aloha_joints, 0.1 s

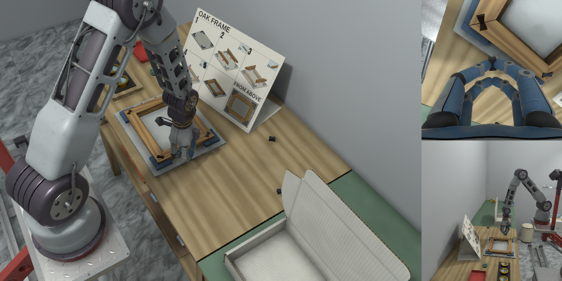R joints -20 38 129 0 13 -17, 618 142 892, 0 0 -100, 80 60 0, 3, tips 18 -8 147, 18 11 147, -18 6 146, -18 -5 145. Torso joints 511. Base. Camera 276 -562 1884, 34 55 -76, 85 -52 1
[-0.347, 0.663, 2.247, -0.006, 0.231, -0.294, 0.02, 0.018, -0.008, 0.147, 0.018, 0.011, 0.147, -0.018, 0.006, 0.146, -0.018, -0.005, 0.145, 0.511, 0.000, 0.000, 0.000]

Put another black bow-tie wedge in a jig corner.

[-0.425, 0.656, 2.299, 0.010, 0.188, -0.335, 0.00, 0.018, 0.005, 0.140, 0.018, -0.008, 0.138, -0.018, -0.009, 0.138, -0.018, 0.009, 0.138, 0.511, 0.000, 0.000, 0.000]
